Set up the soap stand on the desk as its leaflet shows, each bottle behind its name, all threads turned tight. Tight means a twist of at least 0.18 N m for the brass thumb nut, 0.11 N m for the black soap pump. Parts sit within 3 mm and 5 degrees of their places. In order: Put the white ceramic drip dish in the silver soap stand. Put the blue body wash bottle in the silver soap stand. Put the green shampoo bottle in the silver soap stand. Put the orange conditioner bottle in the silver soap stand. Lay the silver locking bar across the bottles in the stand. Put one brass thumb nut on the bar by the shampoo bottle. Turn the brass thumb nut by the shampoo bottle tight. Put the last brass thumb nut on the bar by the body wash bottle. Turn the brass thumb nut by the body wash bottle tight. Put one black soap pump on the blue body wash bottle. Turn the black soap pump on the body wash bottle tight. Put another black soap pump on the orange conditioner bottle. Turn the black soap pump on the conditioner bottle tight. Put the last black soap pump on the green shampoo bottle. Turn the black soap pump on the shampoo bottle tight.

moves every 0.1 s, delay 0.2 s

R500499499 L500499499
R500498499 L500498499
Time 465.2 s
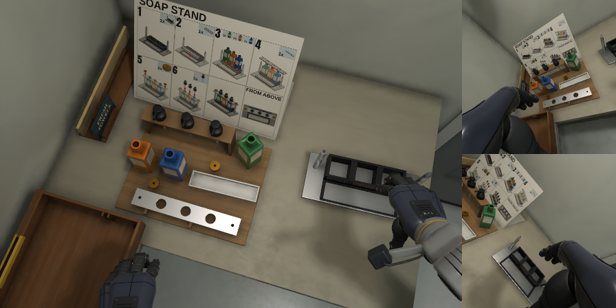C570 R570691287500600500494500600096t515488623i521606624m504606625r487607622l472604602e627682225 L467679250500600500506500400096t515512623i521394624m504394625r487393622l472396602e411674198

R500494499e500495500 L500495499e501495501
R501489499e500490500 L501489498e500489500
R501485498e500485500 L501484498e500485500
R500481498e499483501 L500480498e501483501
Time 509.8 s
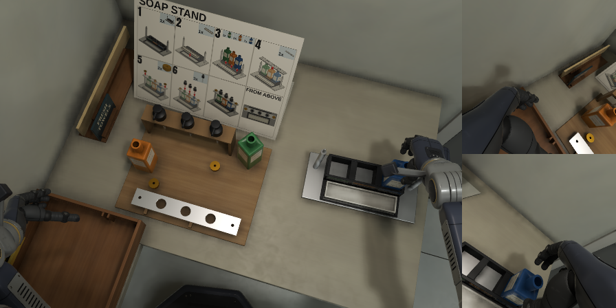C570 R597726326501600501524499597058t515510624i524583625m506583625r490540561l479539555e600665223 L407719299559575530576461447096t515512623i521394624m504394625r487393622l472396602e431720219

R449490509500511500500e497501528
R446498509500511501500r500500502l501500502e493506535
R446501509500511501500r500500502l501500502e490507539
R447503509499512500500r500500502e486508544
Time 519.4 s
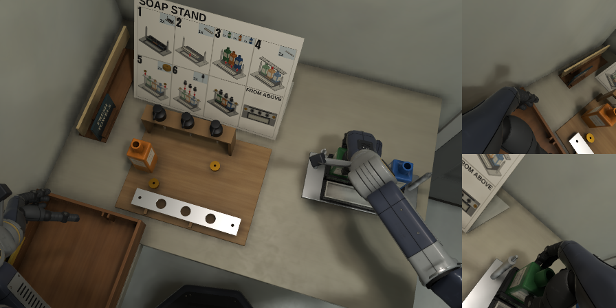C570 R567739334501600500523500597048t514515625i524577625m507578626r490542556l478542551e596669239 L406719299559575530576461447096t515512623i521394624m504394625r487393622l472396602e431720219

R494461499r500499504l500499503e505478503
R482458500t501498500i500503500m500503500r500498507l501498506e503477509
R469462501r500500504l501500503e499483516
R457475501500501500500r500500504l500500503e493493525
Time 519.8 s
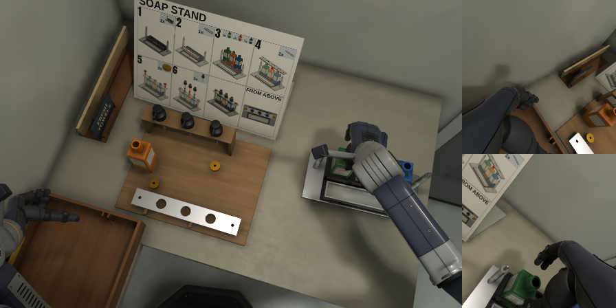C570 R564724334501600501523499597057t515511625i524582625m507583626r490541560l478540555e598661241 L406719299559575530576461447096t515512623i521394624m504394625r487393622l472396602e431720219

R449489501r500500502l500500502e488499532
R447497502r500500502e483504536
R446500502r500500502e480505537
R446502501l501500501e476506538
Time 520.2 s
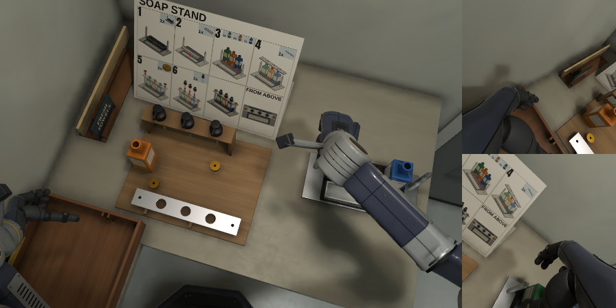C570 R543718335501600501524499597058t515510625i524583625m507583626r490541564l478540558e593660253 L406719299559575530576461447096t515512623i521394624m504394625r487393622l472396602e431720219

R446502500500501500500r500499501e472506538
R446501501e469505537
R447501502l500499501e465506535
R447502501e462505533
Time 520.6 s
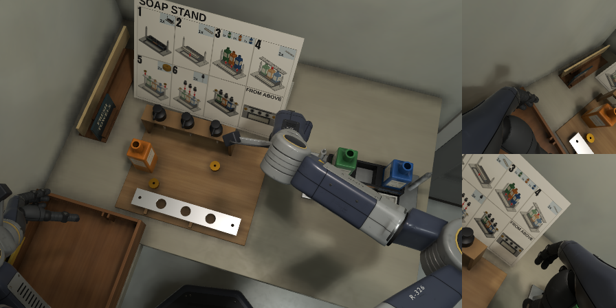C570 R519718336501600501525499597058t515510625i524583625m507583626r490540566l479540559e581662270 L406719299559575530576461447096t515512623i521394624m504394625r487393622l472396602e431720219

R446502501500501501500e459503531
R446502501
R447502501
R447501501500500500500e452502521
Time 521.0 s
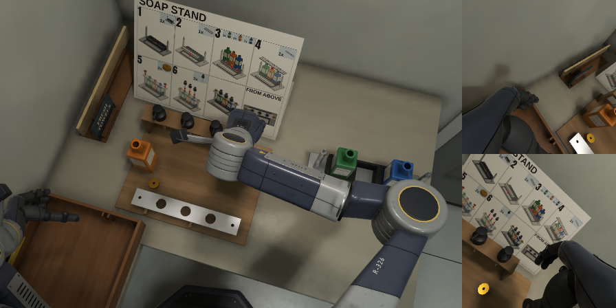C570 R495720337500600500526500597058t515510625i524583625m507583626r490540566l479539560e563664284 L406720299559575530576461447096t515512623i521394624m504394625r487393622l472396602e431720219

R447501501e450499518
R447501501e450500513
R448502501500501500500e449499509
R448502501e447500505
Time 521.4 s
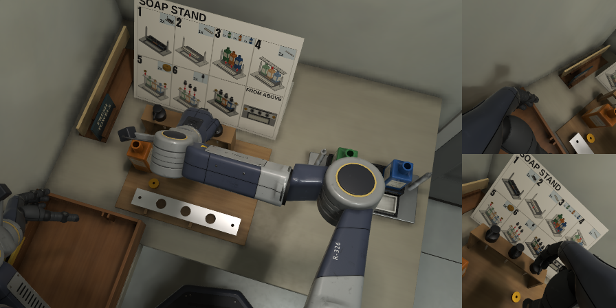C570 R471720338501600500526500597058t515510625i524583625m507583626r490540566l479539560e540665292 L406719299559575530576461447096t515512623i521394624m504394625r487393622l472396602e431720219

R448502501e448499501
R452506500501500501500e451499497
R459509500
R475510500
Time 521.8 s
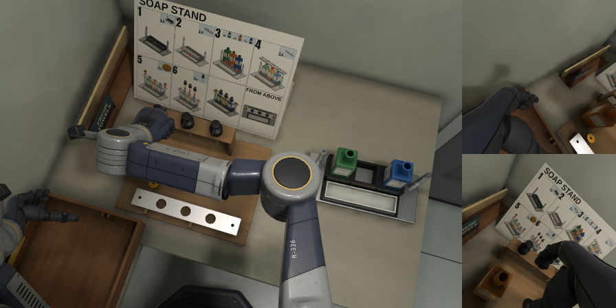C570 R448723339501600499527500596058t515510625i524583625m507583626r490540566l479539560e517664293 L406720299559575530576461448096t515512623i521394624m504394625r487393622l472396602e431720219

R489510500
R498506500
R501502499
hold
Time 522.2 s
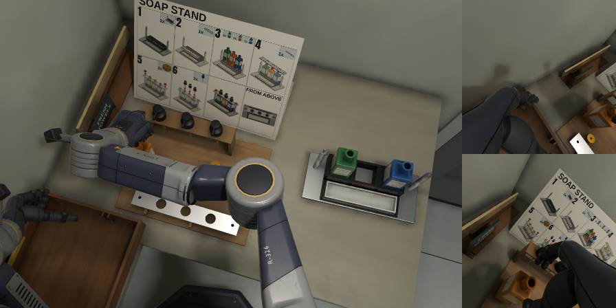C570 R441727339500600500527500596058t515510625i524583625m507583626r490540566l479539560e509666290 L406720299559575530576461447096t515512623i521394624m504394625r487393622l472396602e431720219

hold
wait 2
R502499499
R503499499
hold
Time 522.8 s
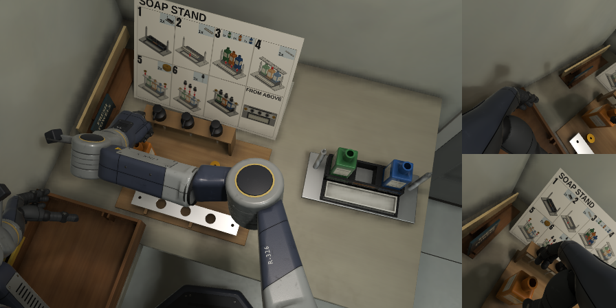C570 R441727339500600500527500596058t515510625i524583625m507583626r490540566l479539560e509666291 L406720299559575530576461447096t515512623i521394624m504394625r487393622l472396602e431720219

hold
hold
R502503499500501500500
R502508499
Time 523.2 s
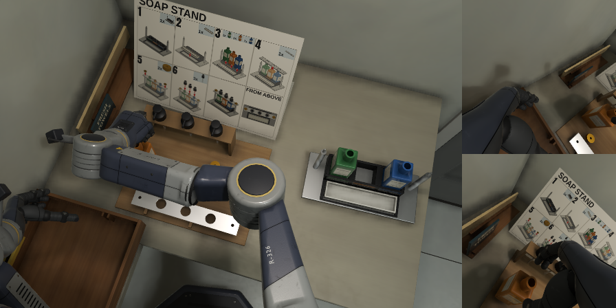C570 R441727339500600500527500596058t515510625i524583625m507583626r490540566l479539560e509666291 L406720299559575530576461447096t515512623i521394624m504394625r487393622l472396602e431720219

R502514499
R502520499
R502523499
R501522499
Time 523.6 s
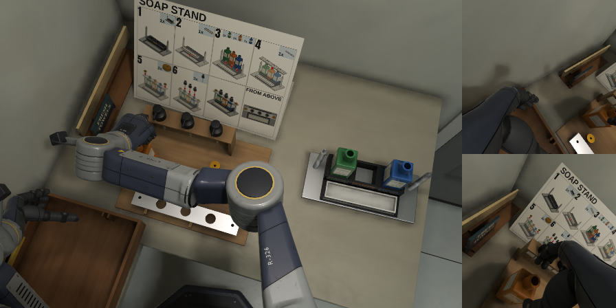C570 R442733339500600500528500596058t515510625i524583625m507583626r490540566l479539560e509669289 L406720299559575530576461447096t515512623i521394624m504394625r487393622l472396602e431720219

R501516499e496505498
R501510499t500504500i500496500m500495500e497501499
R501504499t500511500i500489500m500489500
Rt500505500i500497500m500497500l500500499
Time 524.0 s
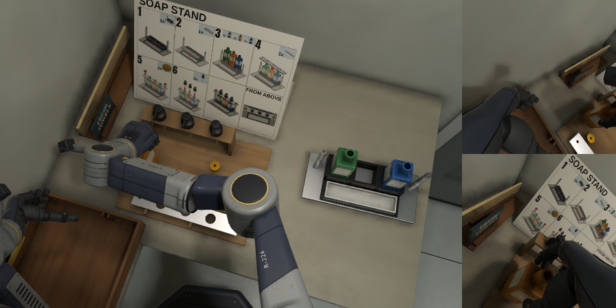C570 R442741339500600500528500596057t515511625i524582625m507582626r490540566l479539560e507672288 L406720299559575530576461447096t515512623i521394624m504394625r487393622l472396602e431720219

Ri500498500m500498500l500501500
R501499499500501500500t500504499i500497499m500496499
Rt500512498i499492499m499492498r500500497l500501498
Rt501520496i499490498m499489497l501500497
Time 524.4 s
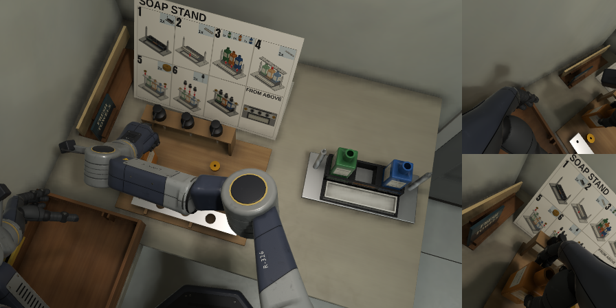C570 R442741339500600500528500596046t515516625i524577625m507577626r490540566l478539560e507672288 L406720299559575530576461447096t515512623i521394624m504394625r487393622l472396602e431720219

Rt501520496r500500497l501500497
Rt501520496i499490498m500489497r500500497l501501498
R501498499r500500497l501500498
R501492499i499490499r500500497l500500498
